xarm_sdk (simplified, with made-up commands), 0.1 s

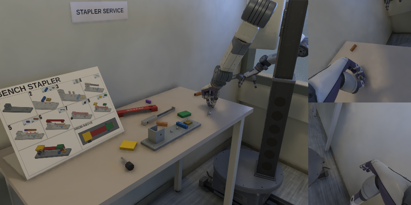R 100 -380 710, 0 0 -100, 97 26 0, 96, tips 15 -12 123, 21 106 124, 4 106 125, -13 107 122, -28 104 102. L 210 360 822, 0 0 -100, -64 77 0, 7, tips 15 -35 124, 24 -57 125, 6 -56 125, -10 -40 59, -21 -39 54. Base. Camera -40 1607 1339, 39 -84 -38, -91 -42 0
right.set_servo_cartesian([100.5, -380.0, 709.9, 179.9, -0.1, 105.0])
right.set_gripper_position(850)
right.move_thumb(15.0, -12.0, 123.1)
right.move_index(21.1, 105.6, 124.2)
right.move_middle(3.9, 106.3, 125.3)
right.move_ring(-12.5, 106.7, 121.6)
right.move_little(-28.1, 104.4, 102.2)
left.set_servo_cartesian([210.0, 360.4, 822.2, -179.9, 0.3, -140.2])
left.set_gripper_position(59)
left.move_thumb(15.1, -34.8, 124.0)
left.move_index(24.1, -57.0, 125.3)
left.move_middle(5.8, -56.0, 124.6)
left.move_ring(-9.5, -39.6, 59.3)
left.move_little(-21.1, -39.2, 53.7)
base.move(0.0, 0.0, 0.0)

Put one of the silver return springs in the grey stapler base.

right.set_servo_cartesian([100.4, -380.1, 709.8, 179.9, -0.1, 105.0])
left.set_servo_cartesian([211.5, 368.3, 840.4, -179.9, 0.2, -139.2])
left.set_gripper_position(0)
left.move_thumb(16.0, -45.2, 120.8)
left.move_index(22.9, -52.0, 123.7)
left.move_middle(5.6, -51.2, 122.4)
left.move_ring(-9.6, -40.6, 57.2)
left.move_little(-20.7, -39.6, 53.1)
